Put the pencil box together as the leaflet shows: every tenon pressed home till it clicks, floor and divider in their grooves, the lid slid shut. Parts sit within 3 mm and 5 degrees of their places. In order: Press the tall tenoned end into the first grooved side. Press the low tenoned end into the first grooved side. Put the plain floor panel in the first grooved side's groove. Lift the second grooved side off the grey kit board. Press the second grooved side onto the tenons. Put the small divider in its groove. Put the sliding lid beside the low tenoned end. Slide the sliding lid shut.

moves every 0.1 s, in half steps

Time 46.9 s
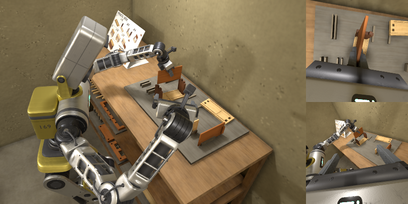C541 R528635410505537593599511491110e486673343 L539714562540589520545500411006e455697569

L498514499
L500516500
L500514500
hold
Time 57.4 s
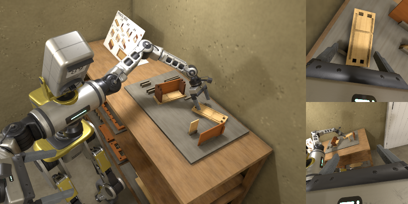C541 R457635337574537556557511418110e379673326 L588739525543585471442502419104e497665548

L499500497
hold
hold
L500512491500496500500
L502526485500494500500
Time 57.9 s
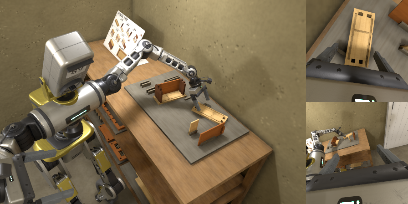C541 R457635337574537556557511418110e379673326 L588740524544585472443502418104e497665548

L506532485501496498500
L510530487
L510526490500498500500
L510518494
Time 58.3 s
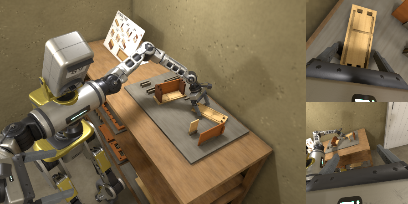C541 R457635337574537556557511418110e379673326 L589746521545585473445503416104e500668546

L506510497
hold
hold
L500500500500500500460
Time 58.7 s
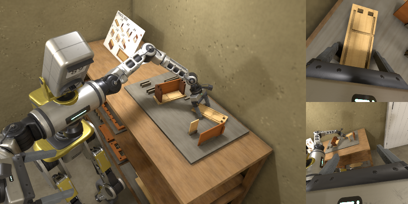C541 R457635337574537556557511418110e379673326 L590747521545585473445503416104e501669546

L500500500500500500460
L500500500500500500460
L500500500500500500490
L500498500500500500490
L500488500500500500490
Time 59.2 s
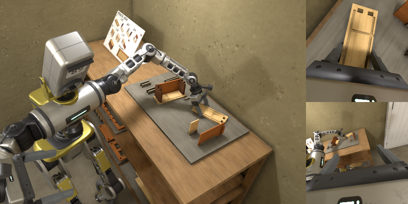C541 R457635337574537556557511418110e379673326 L590747521545585473445503416079e501669546

L500474500
L500464500
L500460500
L500466500
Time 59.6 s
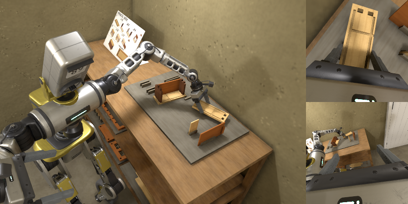C541 R457635337574537556557511418110e379673326 L590741521545585473445503416079e499666546

L500474500
L500486500
hold
hold
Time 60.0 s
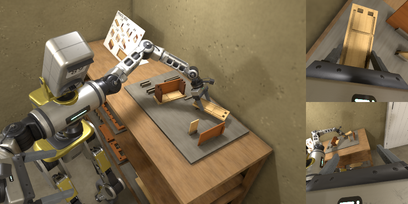C541 R457635337574537556557511418110e379673326 L590737521545585473445503416079e499665547

L512486495500502500500
L526470487500506500500
L531456469500508500500
L531444449499510497500
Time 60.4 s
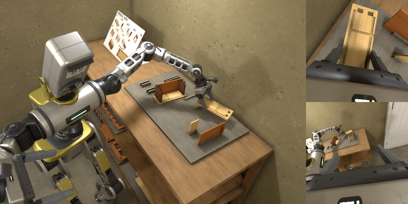C541 R457635337574537556557511418110e379673326 L594732517544585472442502418079e501668546

L520440431499512497500
L508444420500512500500
L496450413500512500500
L489454409498514499500
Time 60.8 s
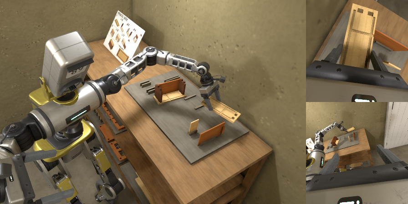C541 R457635337574537556557511418110e379673326 L597719500541585468435503424079e506673543

L481456407498514499500
L475460409500512500500
L470464410500512500500
L465466410500514500500e529534473
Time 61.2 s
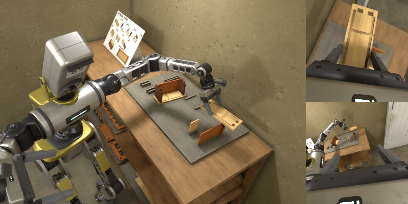C541 R457635337574537556557511418110e379673326 L591711480538585464428503431079e512682538

L461468410498514499500
L455470411498512499500
L449474415499512502500
L443474421499514502500
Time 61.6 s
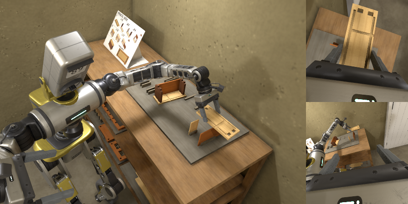C541 R457635337574537556557511418110e379673326 L582704461535585461422503438079e518687531

L438478431500514500500
L436484446500512500500
L446490465500508500500
L461496483500506500500
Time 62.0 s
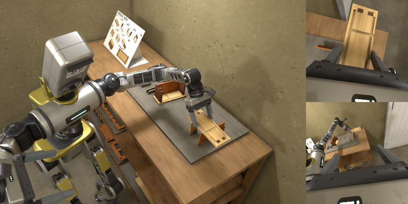C541 R457635337574537556557511418110e379673326 L569700449532585458417504445079e520689527

L481498494
L494500499
L498500499497500501500
hold
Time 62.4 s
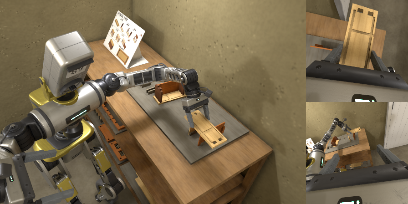C541 R457635337574537556557511418110e379673326 L566700448531585457416503446079e520689527

hold
hold
B500500504
B500500510
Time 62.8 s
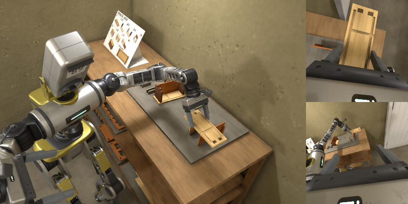C541 R458635337573537557557511419110e379673326 L566700449531585457417503445079e520689528

B500500518
B500500525
R502500501 L501498503 B500500532
B500500539
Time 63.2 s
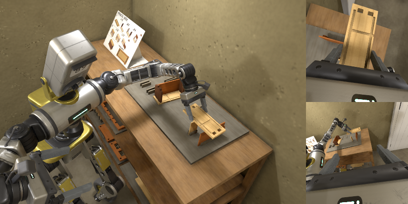C541 R467635341568537563564511424110e388673324 L566700462534585460421503438079e514689536

B500500545
B500500551
B500500557
R502500501 L499500502 B500500562
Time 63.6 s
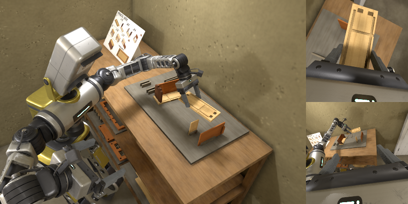C541 R485635351557537573575511435110e408673321 L562700487541585466433503426079e499689550

B500500566
B500500571
B500500574
B500500577
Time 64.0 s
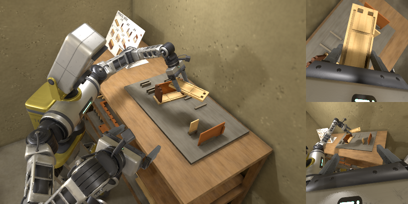C541 R505635369540537584588511453110e436673323 L550700519547585476450503413079e475688566

B500500580
B500500582
B500500582
B500500582
